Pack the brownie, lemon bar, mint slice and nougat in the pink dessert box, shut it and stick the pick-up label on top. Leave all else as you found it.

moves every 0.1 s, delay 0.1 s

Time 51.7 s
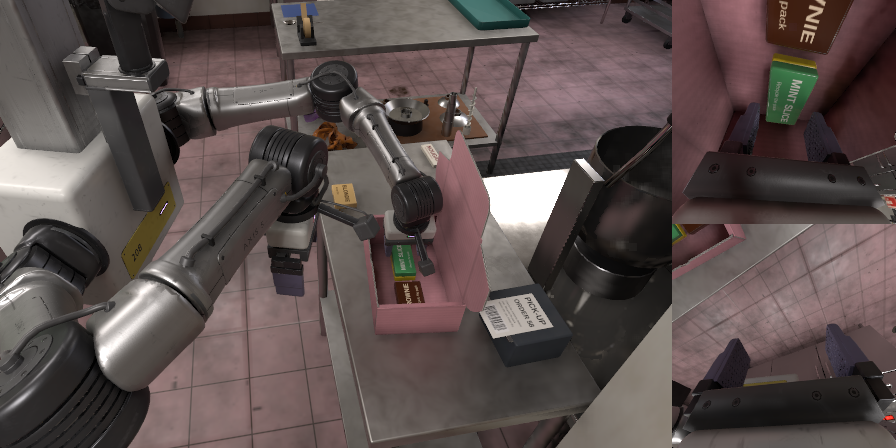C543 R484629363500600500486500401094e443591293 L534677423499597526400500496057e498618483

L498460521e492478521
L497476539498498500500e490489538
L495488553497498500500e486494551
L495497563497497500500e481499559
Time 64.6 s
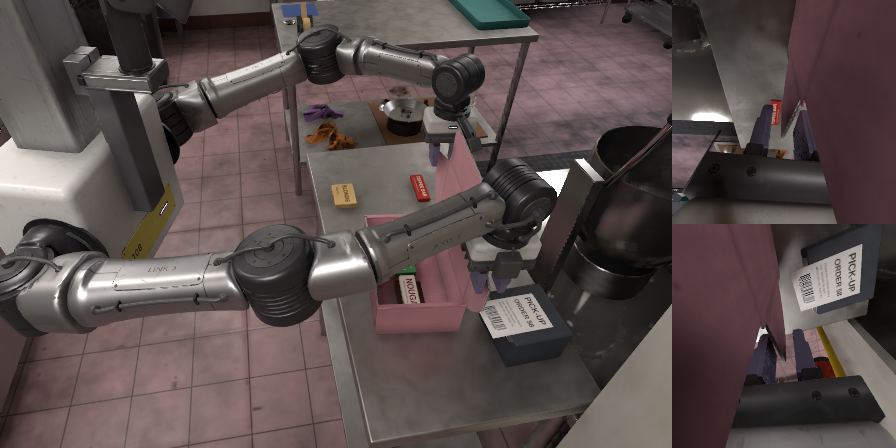C543 R558645368500600500600500504015e480615347 L554645450500600500400500496029e491610502

hold
hold
hold
hold
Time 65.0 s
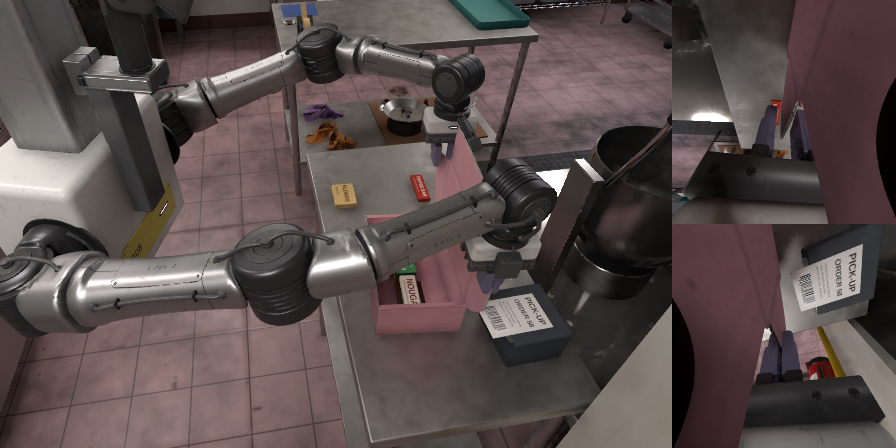C543 R557645368500600500600500505002e480614347 L554645450500600500400500496012e491610502

hold
hold
R500500500500501500500 L500500500500498500500
R497500500500508500500 L497500500500492500500
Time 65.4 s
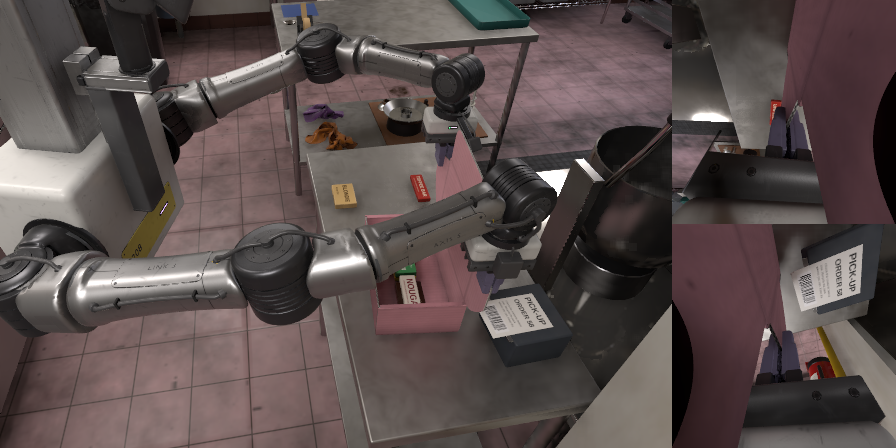C543 R557645368500600500600500504002e480614347 L554645450500600500400500495002e491610502

R494500501500516499500 L493500499500484500500
R489500502500524499500 L489500497500476500500
R487500503501530500500 L487500495500470500500
R486500505501533500500e495495480 L486500493500467500500e496494505
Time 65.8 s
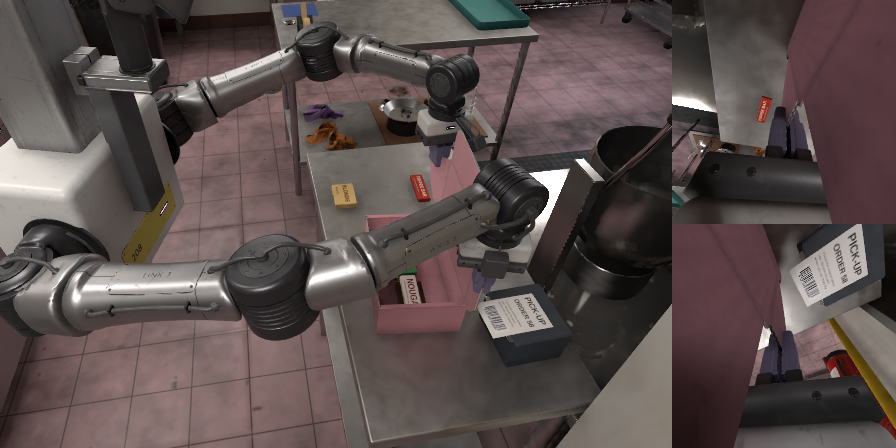C543 R554645368500600500596500474002e479613339 L550645449500600500406501465002e490610505

R486500507501534500500 L486500492500466500500e497493503
R487500509501535500500 L487500490500466501500e497493501
R488500510501534500500 L489500489500466501500e499494498
R489500511501534500500 L490500487499465500500e499494497
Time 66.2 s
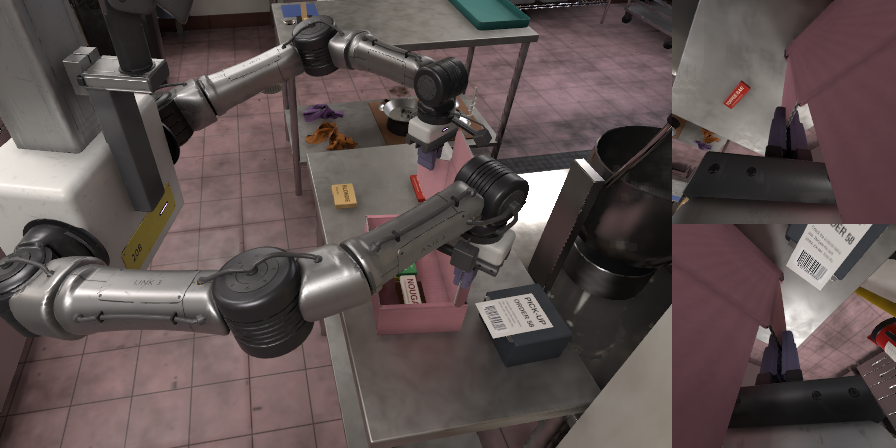C543 R548645372500600500573500432002e477611333 L545645446501600500433501426002e489607506

R489500512501534499500 L490500486499466499500
R489501513502534497500 L490501485499467497500
R488502513502533495500 L490502485499467495500
R488504514503532492500e494494485 L490504485498468492500
